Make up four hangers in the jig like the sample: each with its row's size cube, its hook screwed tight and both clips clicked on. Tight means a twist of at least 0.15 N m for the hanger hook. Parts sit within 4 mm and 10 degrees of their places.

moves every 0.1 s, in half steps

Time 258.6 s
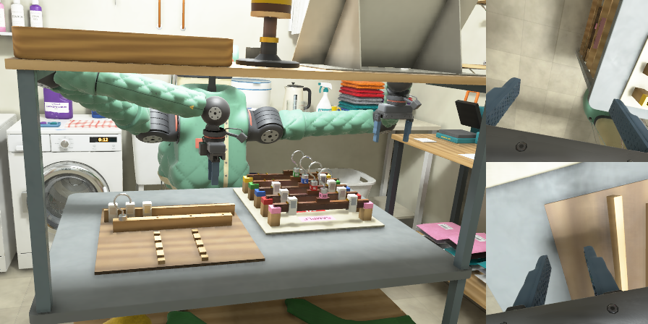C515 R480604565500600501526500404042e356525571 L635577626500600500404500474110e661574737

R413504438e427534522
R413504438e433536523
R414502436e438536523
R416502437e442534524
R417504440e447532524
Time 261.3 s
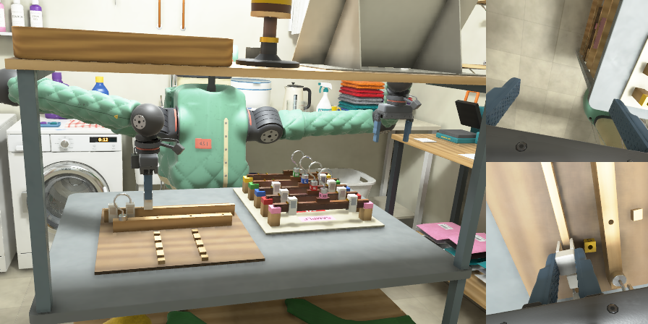C515 R440606535500600500526500404020e324541585 L635577626500600500403500474110e661575737

R540454528e534472482
R568472543e552466471
R584482554e564464464
R587488558e570466462
R585488557e573468464
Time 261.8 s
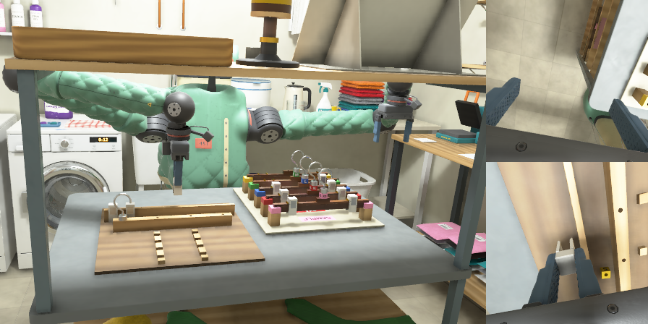C515 R458600546499600500526500404020e337531579 L635577626500600500403500474110e661575737

R585488557e578468464
R588488560e584466465
R587488558e586468466
R587490558e591472469
R585490557e592472472
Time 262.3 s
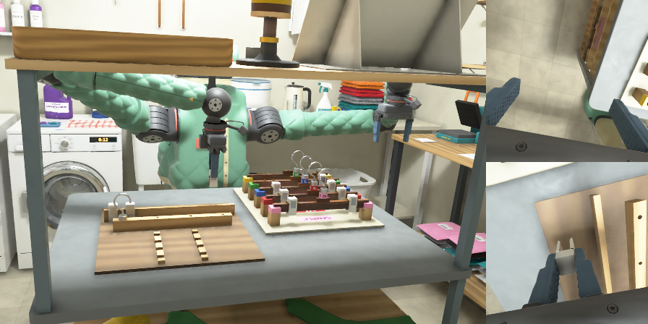C515 R485597563499600500526500404020e358521572 L635577626500600500403500474110e661574737

R588488556e597472475
R589486559e600472478
R585488557e600478483
R587488558e603478485
R585490557e603480489
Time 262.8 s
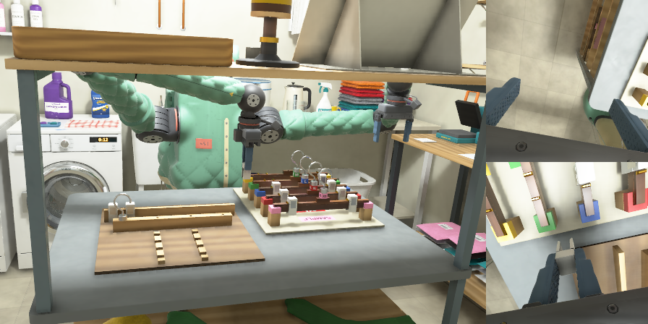C515 R510595579499600500526500404020e385513567 L635577626500600500403500474110e661574737

R582490555e601482493
R572494547e591490494
R560502541e580496495
R536512526e556506493
R516518513e534512491
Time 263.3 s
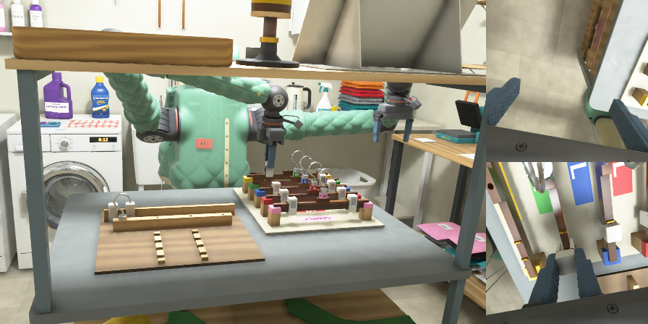C515 R526596589500600500526500404020e405509567 L635577626500600500403500474110e661574737

R503512504e518512492
Re512508495
hold
hold
R498510504500498500500
